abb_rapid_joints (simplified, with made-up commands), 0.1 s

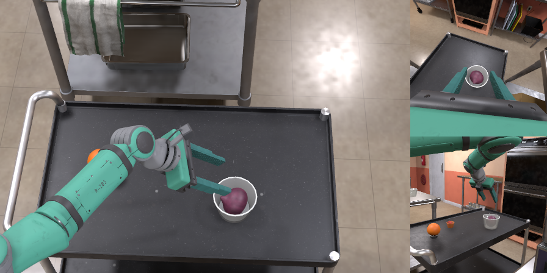R joints 115 102 -101 106 58 -52 -112, 374 -676 1038, 35 -59 -72, -86 -51 0, 69. Camera -326 -907 2449, 48 19 -86, 36 -93 0
MoveAbsJ [114.7,102.2,-101.4,106.3,57.7,-51.9,-112.1], v10, fine, tool0;
g_MoveTo 68.5;

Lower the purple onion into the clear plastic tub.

Stop;
